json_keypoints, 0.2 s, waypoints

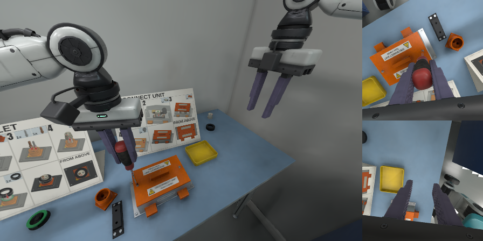R 450 -299 1158, 0 -1 -100, -95 -30 1, 42. L 395 107 1071, 1 0 -100, 2 100 0, 29. Base. Camera 158 -12 1344, 82 -12 -57, -14 -99 0
{"right": {"points": [450.5, -298.5, 1278.0, 479.5, -289.8, 1157.9, 420.8, -308.6, 1158.2]}, "left": {"points": [393.9, 107.3, 1191.1, 395.7, 131.5, 1071.0, 394.6, 82.6, 1071.1]}, "base": [0.0, 0.0, 0.000]}

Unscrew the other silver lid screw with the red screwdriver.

{"right": {"points": [450.2, -299.1, 1277.2, 479.2, -289.6, 1157.1, 420.5, -308.3, 1157.3]}, "left": {"points": [394.1, 107.3, 1191.2, 400.2, 115.1, 1071.2, 390.1, 97.8, 1071.2]}}
